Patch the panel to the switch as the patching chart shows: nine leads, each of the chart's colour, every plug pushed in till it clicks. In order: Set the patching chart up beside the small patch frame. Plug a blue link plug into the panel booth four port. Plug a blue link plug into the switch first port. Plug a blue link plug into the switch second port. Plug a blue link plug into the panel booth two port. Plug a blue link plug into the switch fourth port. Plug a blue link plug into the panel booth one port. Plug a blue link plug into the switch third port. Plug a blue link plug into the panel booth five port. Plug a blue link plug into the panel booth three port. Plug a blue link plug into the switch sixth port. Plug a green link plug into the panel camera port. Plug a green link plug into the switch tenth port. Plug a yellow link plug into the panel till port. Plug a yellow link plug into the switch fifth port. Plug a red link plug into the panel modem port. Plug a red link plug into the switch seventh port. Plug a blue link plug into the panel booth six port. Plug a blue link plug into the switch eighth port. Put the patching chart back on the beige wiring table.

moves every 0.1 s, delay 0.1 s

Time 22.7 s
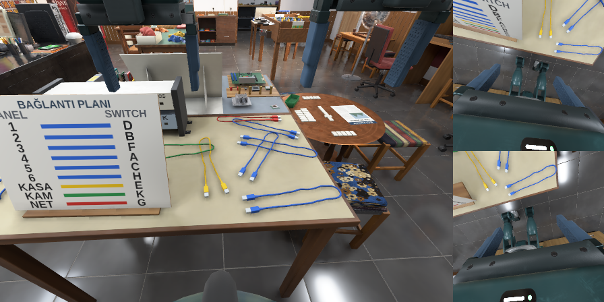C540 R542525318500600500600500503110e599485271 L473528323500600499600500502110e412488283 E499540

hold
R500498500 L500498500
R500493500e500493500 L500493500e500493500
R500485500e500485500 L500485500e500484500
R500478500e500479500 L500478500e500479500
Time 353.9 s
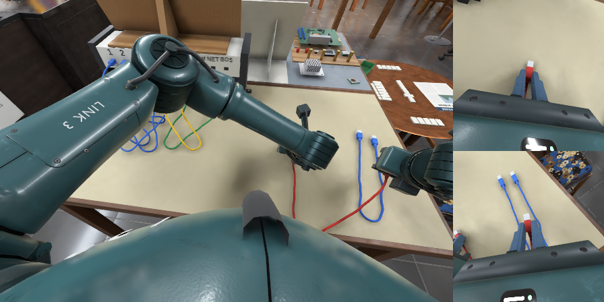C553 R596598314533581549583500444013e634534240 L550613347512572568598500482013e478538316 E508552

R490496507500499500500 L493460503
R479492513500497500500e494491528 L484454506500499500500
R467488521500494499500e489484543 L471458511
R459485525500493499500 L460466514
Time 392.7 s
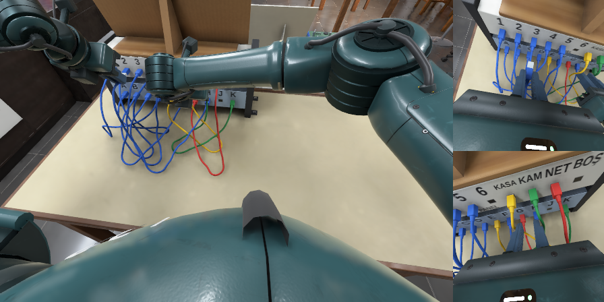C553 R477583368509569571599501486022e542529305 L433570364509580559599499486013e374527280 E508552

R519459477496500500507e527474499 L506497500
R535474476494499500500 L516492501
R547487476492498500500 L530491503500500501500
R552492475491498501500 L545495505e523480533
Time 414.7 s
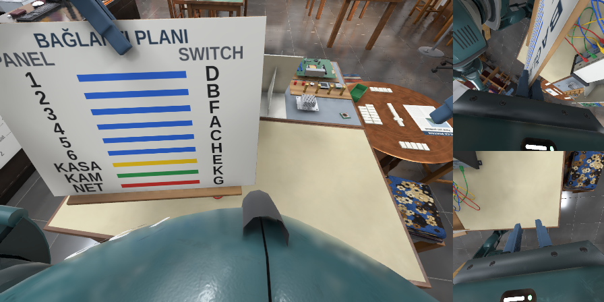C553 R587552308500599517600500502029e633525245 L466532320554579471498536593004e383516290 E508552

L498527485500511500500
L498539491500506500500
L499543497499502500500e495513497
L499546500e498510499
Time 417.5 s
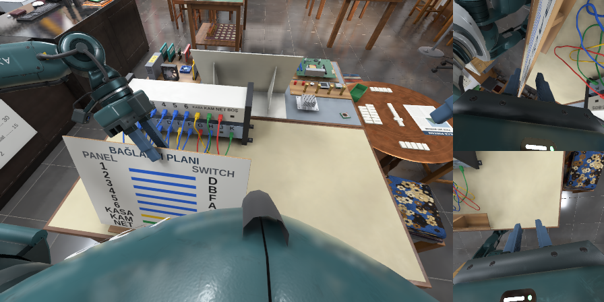C553 R587552308500599517600500502029e633525246 L465583316547579461515536592032e380531291 E508552

L502480507
L501488505
L500494503
hold
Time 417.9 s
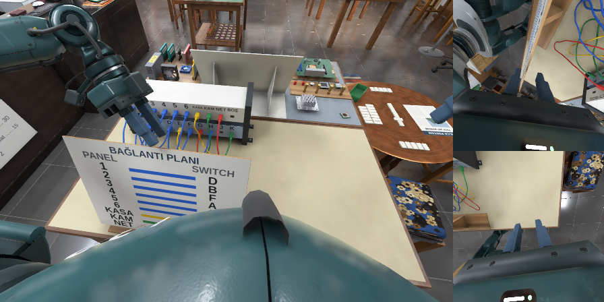C553 R587552308500599517600500502029e633525246 L465575318547579461515536592032e382529292 E508552

hold
hold
R500500500500500500540 L497490504500500500506
R500500500500500500540 L492479509500500500517
R500500500500500500540 L479473512
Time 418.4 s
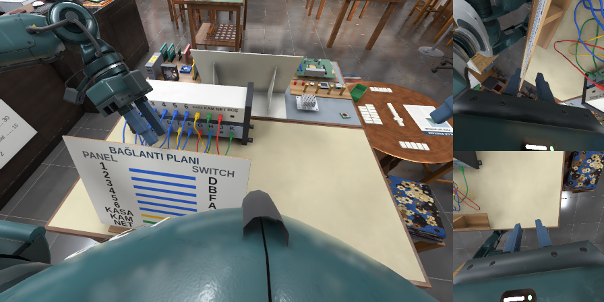C553 R587552308500599517600500502033e633525246 L465574319547579461515536592034e382529292 E508552

R500500500500500500538 L466474512500500500517
L457476511e490496484
L453479510500500500513e491497485
L452482509e492498486
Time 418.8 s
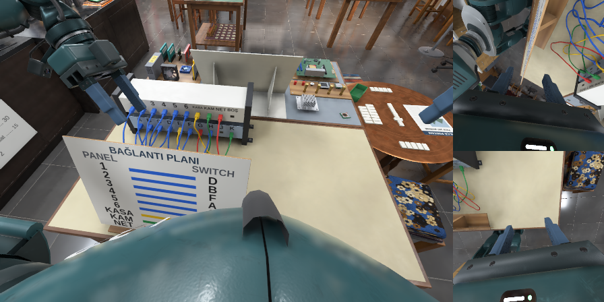C553 R587552308500599517600500502069e633525246 L453563324547579461515536592060e379527288 E508552

L454483509499500500509
L459485508
L466487507
L477491504
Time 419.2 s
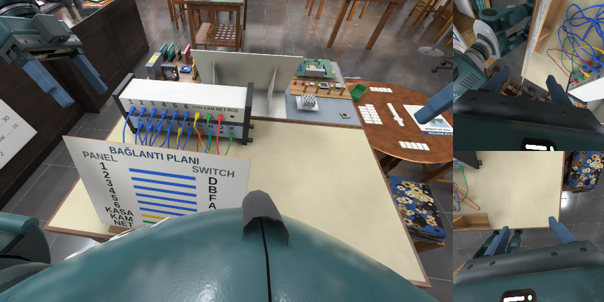C553 R587552308500599517600500502080e633525246 L434555328548578461515537592078e376527283 E508552

L486495502
hold
L498500501500500501503
hold
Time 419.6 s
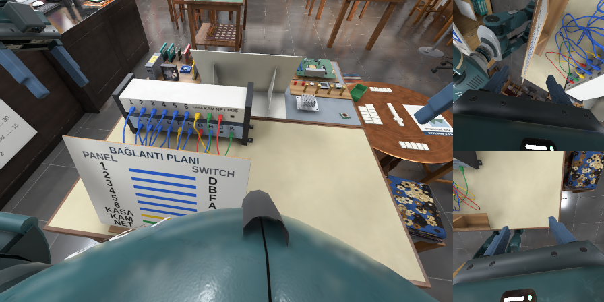C553 R587552308500599517600500502080e633525246 L427553329548579461515537592078e376527282 E508552

hold
hold
hold
hold
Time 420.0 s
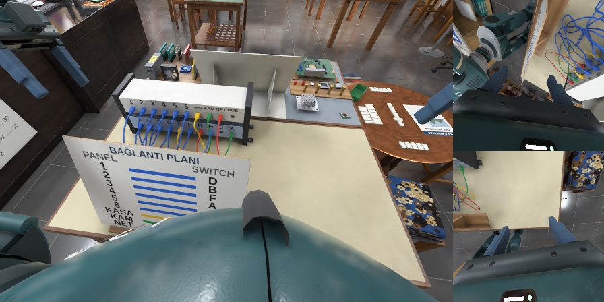C553 R587552308500599517600500502080e633525246 L427553329547579461515537592081e376526282 E508552

hold
hold
hold
hold
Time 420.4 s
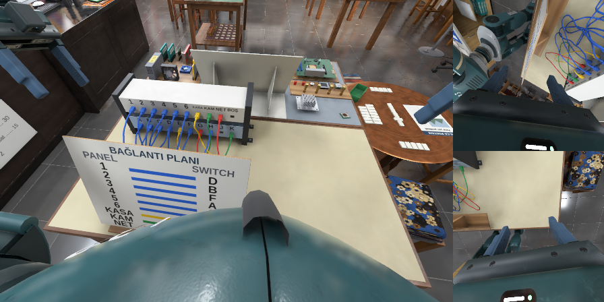C553 R587552308500599517600500502080e633525246 L427553329547579461515537592081e376526282 E508552

hold
hold
hold
hold
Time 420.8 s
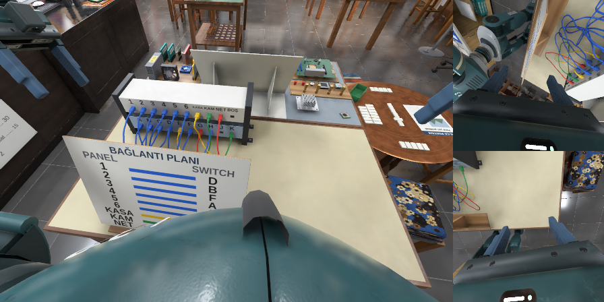C553 R587552308500599517600500502080e633525246 L427553329547579461515537592081e376526282 E508552

done
